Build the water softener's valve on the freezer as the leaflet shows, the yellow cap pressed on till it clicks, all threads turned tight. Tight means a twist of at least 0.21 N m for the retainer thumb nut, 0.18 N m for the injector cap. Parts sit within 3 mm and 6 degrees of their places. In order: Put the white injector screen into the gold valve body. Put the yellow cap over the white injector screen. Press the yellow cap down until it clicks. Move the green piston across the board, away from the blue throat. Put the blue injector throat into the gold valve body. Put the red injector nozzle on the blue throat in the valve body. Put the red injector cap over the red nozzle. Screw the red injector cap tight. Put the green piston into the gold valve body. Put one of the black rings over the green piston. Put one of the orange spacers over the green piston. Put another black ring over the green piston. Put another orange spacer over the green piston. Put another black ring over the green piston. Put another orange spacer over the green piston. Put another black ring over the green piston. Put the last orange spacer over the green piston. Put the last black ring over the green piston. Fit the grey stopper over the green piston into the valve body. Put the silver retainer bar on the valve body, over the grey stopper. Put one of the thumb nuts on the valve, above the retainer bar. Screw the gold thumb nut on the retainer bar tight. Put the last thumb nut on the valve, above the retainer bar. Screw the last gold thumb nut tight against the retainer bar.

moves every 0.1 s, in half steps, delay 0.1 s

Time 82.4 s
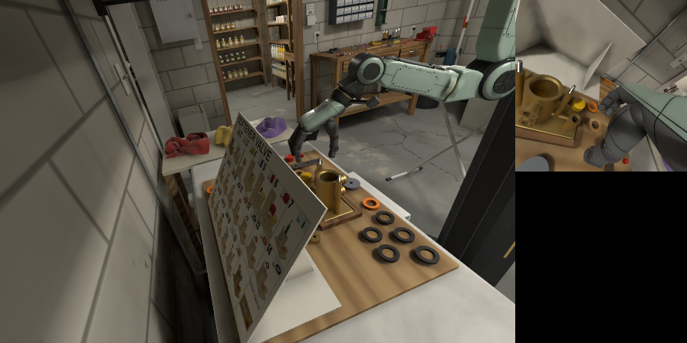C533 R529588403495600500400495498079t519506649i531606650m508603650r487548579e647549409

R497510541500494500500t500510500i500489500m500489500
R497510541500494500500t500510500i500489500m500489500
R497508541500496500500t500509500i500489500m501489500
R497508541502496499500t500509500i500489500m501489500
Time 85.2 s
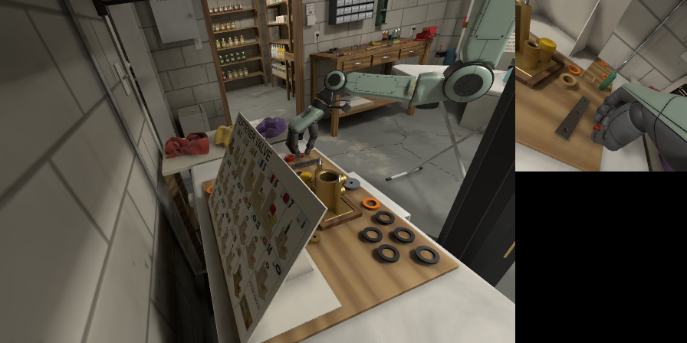C533 R526606440495600498403495478015t520539649i531573650m508574650r487548580e633549412

Rt500506500i500494500m500495500
Rt500505500i500494500m500495500
Rt500505500i500494500m500495500
Rt500503499i500498499m500499499
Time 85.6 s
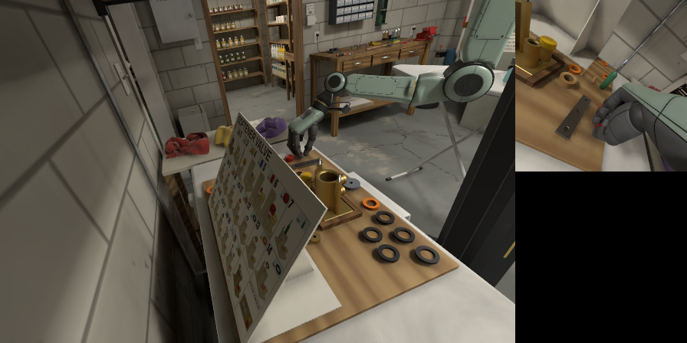C533 R526607441494600498403494478003t520545650i531566651m508568651r487548580e633549412

Rt500507497i499498498m500498498r500500498
Rt501511496i499497498m500496497r500500496
Rt501511496i499496498
Ri499495499m500494498r500500496
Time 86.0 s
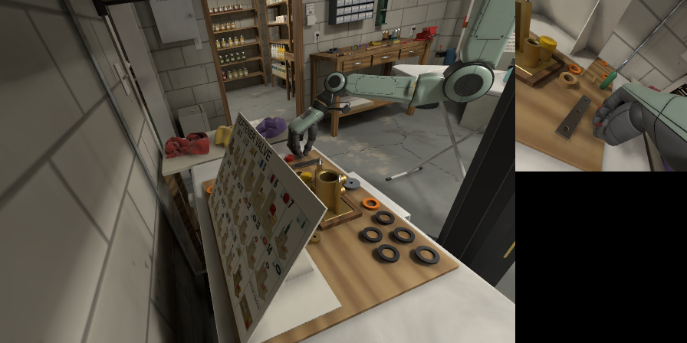C533 R526607441494600498403494478001t520547649i531566650m508569650r487549577e633549412

R502498499i499495498r500500497
R502494499t501509497r500500497
R500478494r500501497
R500462483
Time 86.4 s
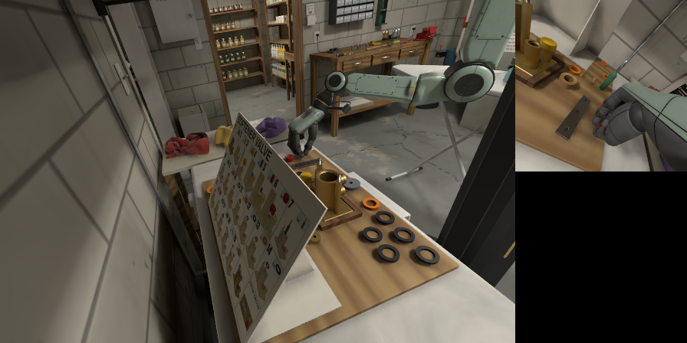C533 R527606440494600498403494478000t520547648i531565650m508568650r487549573e633549412

R504458456r500501497
R506462426500502500500
R506466413500504500500m499494497r500501497
R506464413500506500500
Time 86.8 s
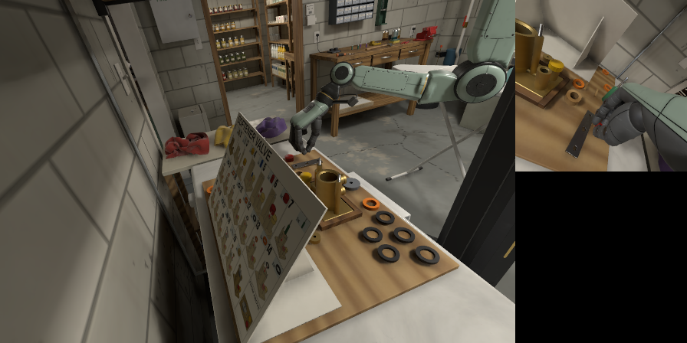C533 R528597428494600499402494479000t520547648i531565650m508568650r487550570e638550409

R506464413
R506466413497504499500i499496499r500501499
R507466415497504499500
R507466415500504500500
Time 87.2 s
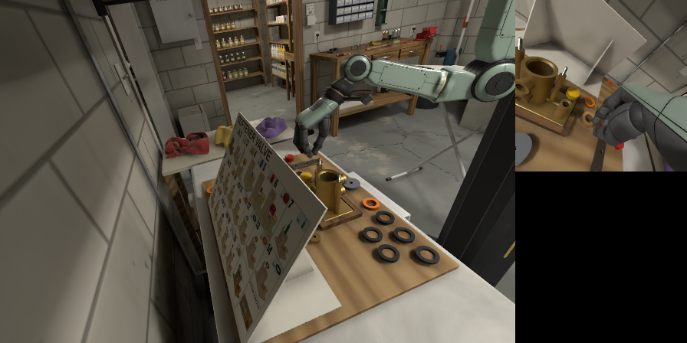C533 R529589409495600499402495483000t520547648i531565650m508568650r487551568e644549408

R506470413500504500500
R506480420498504501500
R503506448
R502526476
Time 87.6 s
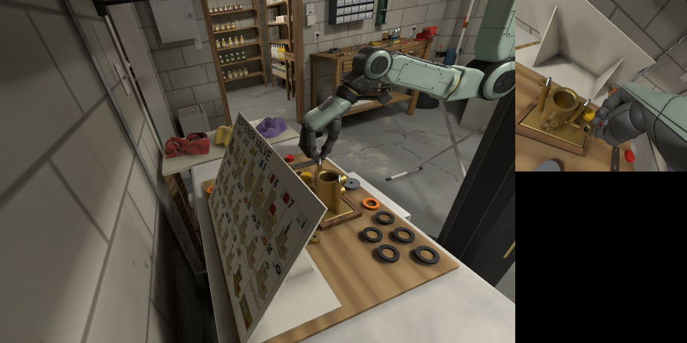C533 R531584391494600500401494486000t520547648i531565650m508568650r487551568e646549410

R500522494
hold
hold
hold
